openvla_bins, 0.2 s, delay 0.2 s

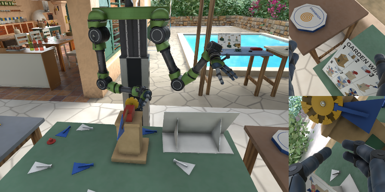R -13 64 1163, -20 58 -79, -60 56 57, 18, tips 0 -18 145, 12 17 146, -12 17 147. L 490 -96 1056, 45 86 -23, -76 24 -60, 126, tips 0 75 145, 12 -74 147, -12 -74 147. Base. Camera 797, -2 -90 -44

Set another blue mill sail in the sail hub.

132 137 134 153 141 121 35 128 128 128 128 128 128 128 128 128 128 128 128 128 128 128 255 128 128 128 128 128 128 128 128 128 128 128 128
